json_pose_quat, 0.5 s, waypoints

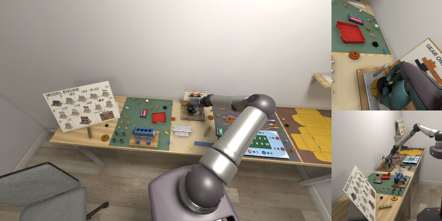R 601 -231 62, 2 1 -100, 90 44 2, 6, tips 18 31 106, 18 61 108, 7 44 67, -10 40 59, -21 39 54. Base. Camera 16 132 879, 61 -16 -78, -25 -97 0
{"arm": {"position": [0.601, -0.231, 0.062], "rotation": [0.004, 0.531, 0.847, 0.011], "gripper": 0.006, "thumb": [0.018, 0.031, 0.106], "index": [0.018, 0.061, 0.108], "middle": [0.007, 0.044, 0.067], "ring": [-0.010, 0.040, 0.059], "little": [-0.021, 0.039, 0.054]}, "base": [0.000, 0.000, 0.000]}

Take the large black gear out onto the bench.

{"arm": {"position": [0.607, -0.220, 0.115], "rotation": [0.005, 0.530, 0.848, 0.011], "gripper": 0.000, "thumb": [0.018, 0.039, 0.102], "index": [0.020, 0.052, 0.103], "middle": [0.007, 0.045, 0.063], "ring": [-0.011, 0.042, 0.056], "little": [-0.021, 0.040, 0.052]}}
